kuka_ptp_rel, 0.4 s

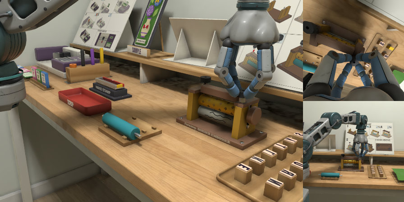R joints 12 30 49 46 1 85 73, 605 -370 123, 0 0 -100, -43 -90 0, 22, tips 0 -20 156, 22 0 157, 0 21 156, -19 0 156. Torso joints 517. Base. Camera 87 -639 280, 65 69 -32, 73 -69 1

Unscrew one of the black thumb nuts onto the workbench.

PTP_REL {A1 1.99, A2 -2.52, A3 -1.15, A4 1.98, A5 -0.15, A6 -0.70, A7 -45.82}
GRIP(6.5)
SET_middle({middle_x 0.0, middle_y -0.9, middle_z -0.9})
